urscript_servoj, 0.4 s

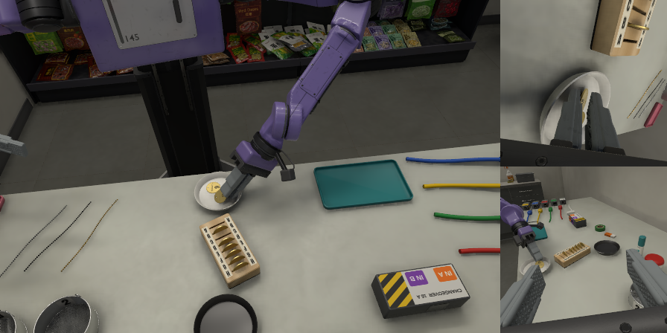R joints 131 97 44 110 -3 -55 103, 499 -299 248, 46 87 -18, 89 -45 12, 94. L joints 96 53 57 109 115 26 33, 487 92 32, 17 -69 -71, 17 -68 71, 11. Torso joints 722. Camera 1004 46 692, -65 12 -75, 24 97 -5
servoj([2.2818, 1.6939, 0.7687, 1.9161, -0.0451, -0.9640, 1.7904]) # right
rq_move(0) # right
servoj([1.6733, 0.9260, 0.9870, 1.9009, 2.0045, 0.4570, 0.5846]) # left
rq_move(225) # left
set_torso([0.722])

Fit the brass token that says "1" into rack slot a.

servoj([2.2819, 1.6932, 0.7680, 1.9149, -0.0439, -0.9646, 1.7895]) # right
servoj([1.7092, 0.9420, 1.0439, 1.8757, 1.9792, 0.6199, 0.3006]) # left
